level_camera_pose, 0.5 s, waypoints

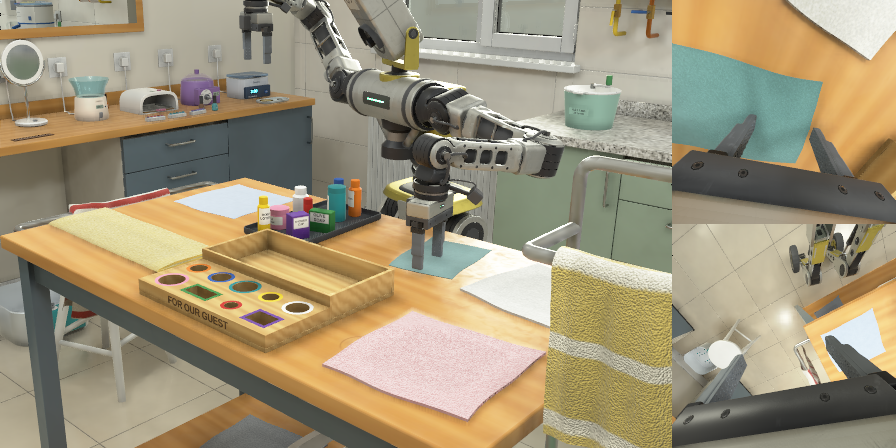R -216 235 2220, 0 100 0, 53 0 -85, 110. L 183 531 1439, -1 100 0, -54 0 -84, 75. Base. Camera 553, 0 31 95, 100 -1 0
R446559805500600500553500415110 L546633610499600500446500416075 B500500500

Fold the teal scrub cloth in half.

L546635610499600500446500416075
